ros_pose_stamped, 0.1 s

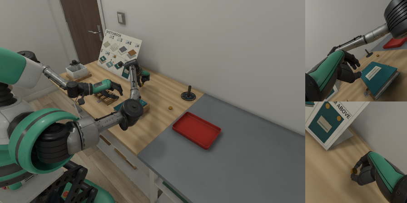R 731 -145 32, 0 0 -100, 100 -4 0, 8, tips 15 31 124, 15 64 125, 6 43 73, -10 41 65, -21 39 59. L 473 -154 118, 48 -44 -76, -56 51 -65, 13, tips 15 -33 124, 24 -61 125, 6 -60 125, -10 -40 66, -22 -39 60. Base. Camera -67 -630 638, 69 35 -63, 44 -90 -1
right_pose: {position: {x: 0.7315, y: -0.1445, z: 0.0322}, orientation: {x: 0.720, y: 0.694, z: 0.000, w: 0.002}}
right_gripper: {position: 0.0076}
right_thumb: {thumb_x: 0.0150, thumb_y: 0.0310, thumb_z: 0.1242}
right_index: {index_x: 0.0151, index_y: 0.0639, index_z: 0.1250}
right_middle: {middle_x: 0.0061, middle_y: 0.0434, middle_z: 0.0731}
right_ring: {ring_x: -0.0096, ring_y: 0.0406, ring_z: 0.0649}
right_little: {little_x: -0.0213, little_y: 0.0390, little_z: 0.0586}
left_pose: {position: {x: 0.4732, y: -0.1539, z: 0.1179}, orientation: {x: -0.381, y: 0.856, z: -0.318, w: 0.141}}
left_gripper: {position: 0.0128}
left_thumb: {thumb_x: 0.0152, thumb_y: -0.0330, thumb_z: 0.1245}
left_index: {index_x: 0.0242, index_y: -0.0612, index_z: 0.1248}
left_middle: {middle_x: 0.0058, middle_y: -0.0605, middle_z: 0.1251}
left_ring: {ring_x: -0.0102, ring_y: -0.0402, ring_z: 0.0658}
left_little: {little_x: -0.0215, little_y: -0.0388, little_z: 0.0596}
base: {forward: 0.0000, left: 0.0000, turn_left: 0.000}

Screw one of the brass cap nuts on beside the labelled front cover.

right_pose: {position: {x: 0.7288, y: -0.1454, z: 0.0647}, orientation: {x: 0.717, y: 0.697, z: 0.000, w: 0.002}}
right_gripper: {position: 0.0000}
right_thumb: {thumb_x: 0.0160, thumb_y: 0.0454, thumb_z: 0.1204}
right_index: {index_x: 0.0174, index_y: 0.0504, index_z: 0.1212}
right_middle: {middle_x: 0.0061, middle_y: 0.0434, middle_z: 0.0701}
right_ring: {ring_x: -0.0096, ring_y: 0.0406, ring_z: 0.0619}
right_little: {little_x: -0.0203, little_y: 0.0390, little_z: 0.0556}
left_pose: {position: {x: 0.4729, y: -0.1538, z: 0.1181}, orientation: {x: -0.381, y: 0.856, z: -0.318, w: 0.141}}
left_gripper: {position: 0.0129}
left_thumb: {thumb_x: 0.0153, thumb_y: -0.0328, thumb_z: 0.1245}
left_middle: {middle_x: 0.0057, middle_y: -0.0604, middle_z: 0.1250}
left_little: {little_x: -0.0213, little_y: -0.0387, little_z: 0.0597}
base: {forward: 0.0001, left: 0.0001, turn_left: 0.000}
